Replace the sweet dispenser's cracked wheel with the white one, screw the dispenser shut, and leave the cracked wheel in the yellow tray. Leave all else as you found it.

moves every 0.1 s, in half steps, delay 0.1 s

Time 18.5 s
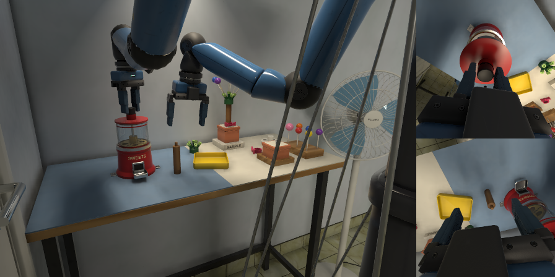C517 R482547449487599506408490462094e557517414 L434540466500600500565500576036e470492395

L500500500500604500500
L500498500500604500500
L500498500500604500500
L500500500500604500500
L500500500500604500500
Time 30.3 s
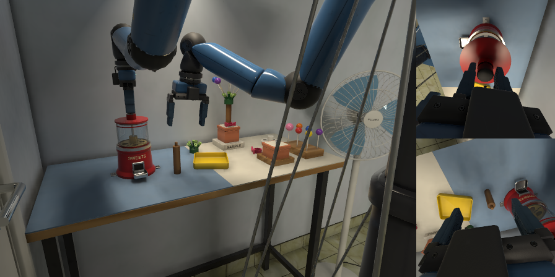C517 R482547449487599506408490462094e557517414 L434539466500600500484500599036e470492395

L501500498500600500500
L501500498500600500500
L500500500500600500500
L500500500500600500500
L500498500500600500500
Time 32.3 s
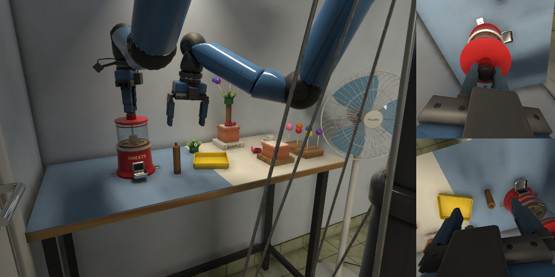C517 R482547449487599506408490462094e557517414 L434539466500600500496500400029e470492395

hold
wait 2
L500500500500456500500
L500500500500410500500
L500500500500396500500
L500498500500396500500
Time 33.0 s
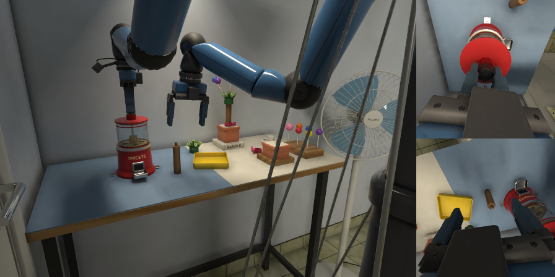C517 R482547449487599506408490462094e557517414 L434539466500600500539500408029e470492395

L500498500500394500500
L500498500500394500500
L500498500500394500500
L500498500500396500500
L500498500500396500500
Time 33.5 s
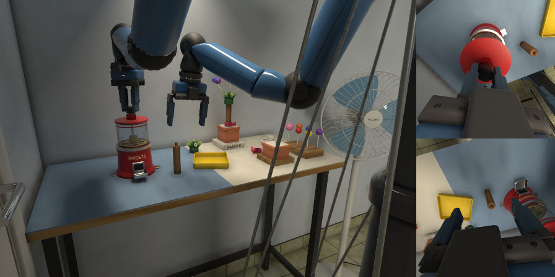C517 R482547449487599506408490462094e557517414 L435539466500600500599500485029e470492395

L500498500500394500500
L500496500500394500500
L500496500500394500500
L500496500500394500500
L500496500500394500500
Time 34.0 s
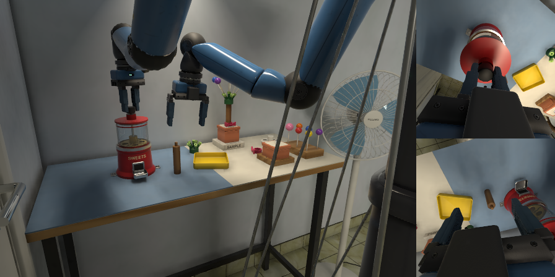C517 R482547449487599506408490462094e557517414 L435539466500600500565500576029e470492395

L500496500500396500500
L500496500500396500500
L500496500500394500500
L500496500500394500500
L500496500500396500500
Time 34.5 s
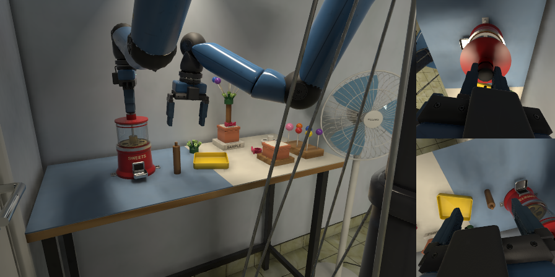C517 R482547449487599506408490462094e557517414 L435539466500600499470500595029e470492395

L500494500500396500500
L500494500502394501500
L500494500502394501500
L500494500500396500500
L501498498500402500500
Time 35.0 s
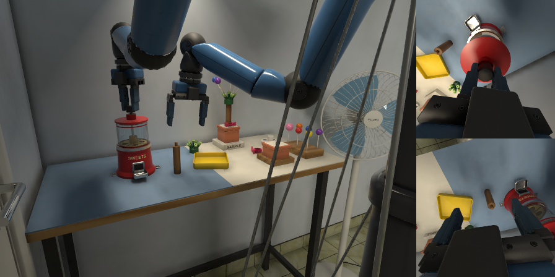C517 R482547449487599506408490462094e557517414 L434538466500600500403500525029e470492395

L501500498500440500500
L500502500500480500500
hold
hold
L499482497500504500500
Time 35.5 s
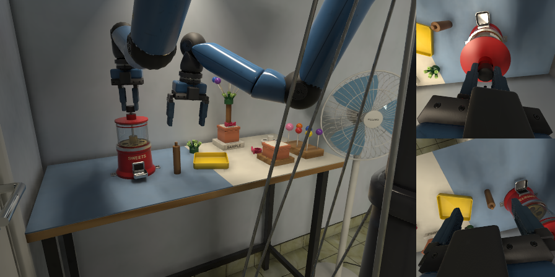C517 R482548449487599506408490462094e557517414 L434539466500600500401500488029e470492395

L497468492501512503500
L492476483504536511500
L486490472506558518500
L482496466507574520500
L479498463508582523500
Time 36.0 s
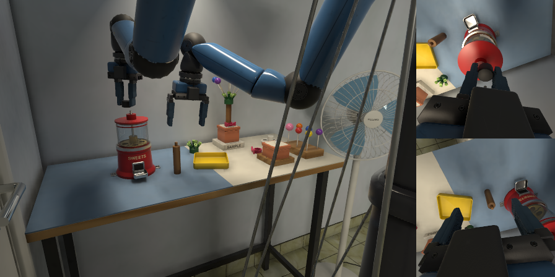C517 R482548449487599505408490462094e557517414 L432534461491599505403490522029e472496391

L479500463507586520500
L482502462505588519500
L483502462502590516500
L484500461498590514500
L484500461495588511500
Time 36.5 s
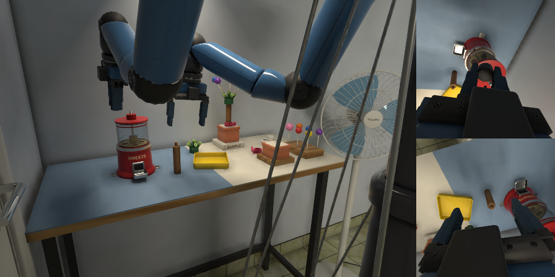C517 R482547449487599506408490462094e557517414 L427534451485597521454474585029e475508377

L486502457490588509500
L487506455482590506500
R497498501500502500462 L487514455477588503500
R487496505498518506500 L488536458478580501500
R473494508493536512500 L489558460478572501500
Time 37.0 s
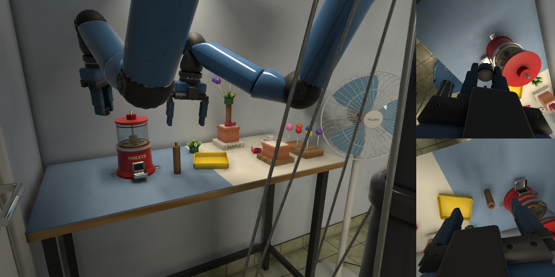C517 R481547449487599506407490465094e557517414 L422536439497599516535486593029e471509372

R457488514490558518500 L492572468482556501500
R444484519487574520500 L494578478488538502500
R437482521483582523500 L496578485493526501500
R436480523483586523500 L496574489495518502500
R437482521482586521500 L497572492495512502500
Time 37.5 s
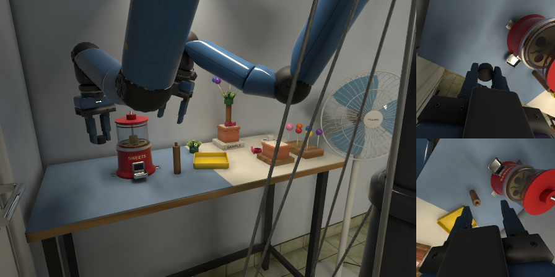C517 R467544454473596507409472530056e551514417 L421557432501600503570497571029e471510369

R439482522481586520500 L498570495497510501500
R438482523479586519500 L500566496500508500500
R438482523477584518500 L500564496500506500500
R439482522473584517500 L499564497
R441482520471584516500 L500562500499502502500
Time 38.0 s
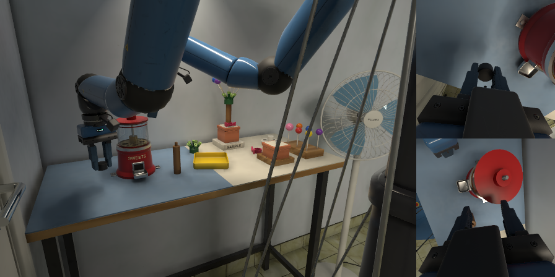C517 R449539461464592514467473591056e541509421 L420577430500600501576499565029e471510369

R441482520471582516500 L500558500
R446484520472576514500 L500552500500502500500
R459486515476560509500 L500542500
R473490508483542508500 L501528498
R488496503491520505500 L503512499
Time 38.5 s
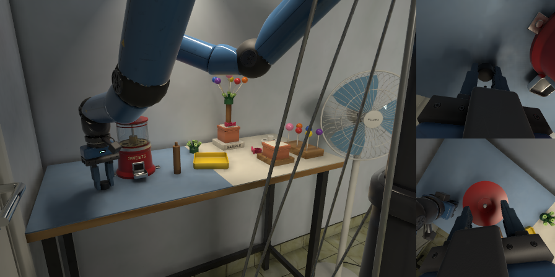C517 R435535466464592516535497594056e529498425 L420592430500600500577500564029e469508372

R498498499 L503502499
hold
hold
R500518500500500500494 L500500500500500500517
R500538500
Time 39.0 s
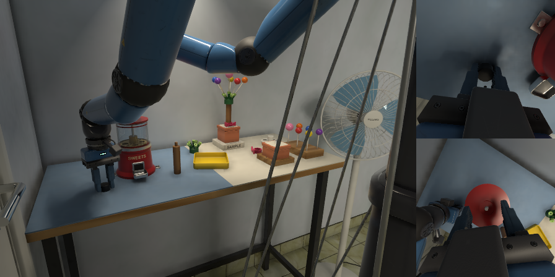C517 R434535466463592516539500592056e527497426 L420592430500600500577500564029e469508372

R501544498
R501536498
R501520498
hold
R500498500
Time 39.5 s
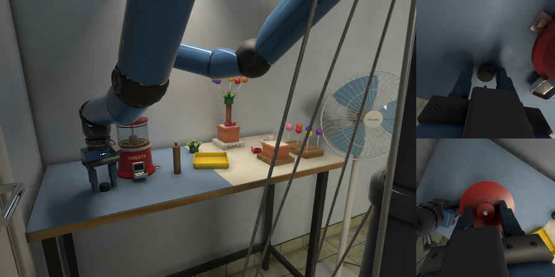C517 R434544466463592515540500592050e529498425 L420593430500600500577500564046e469508372

R500498500500500500471
hold
hold
hold
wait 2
R500476500
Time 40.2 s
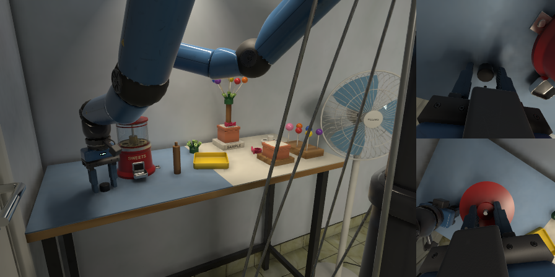C517 R434544466463592515540500592031e528498425 L420593430500600500577500564046e469508372

R500450500
R500426500
R503416497
R514436487500498500500
R529470473
